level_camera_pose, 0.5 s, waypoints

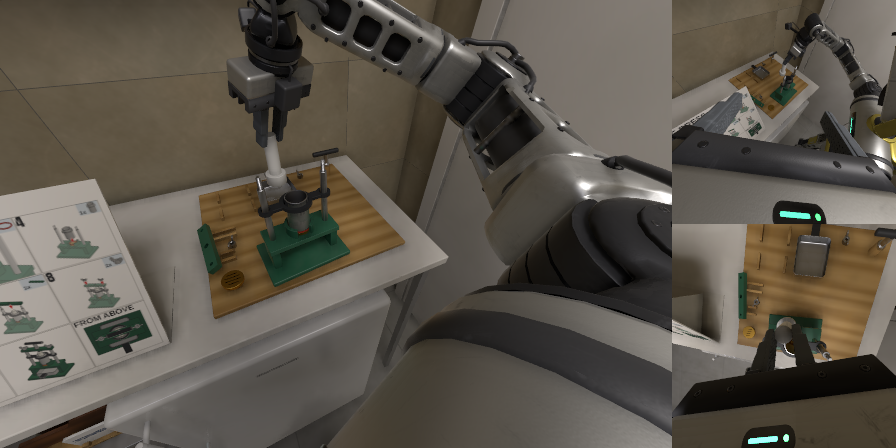R -115 177 415, -26 94 24, 68 0 74, 23. L -371 -92 9, 45 49 75, 86 0 -51, 110. Base. Head -42 43. Camera 465, 0 68 73, 100 0 0
R471544354474594524568500574023 L407477252545549575586500449110 B500500500 E500500

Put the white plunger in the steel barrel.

R481546347476594524571501571000
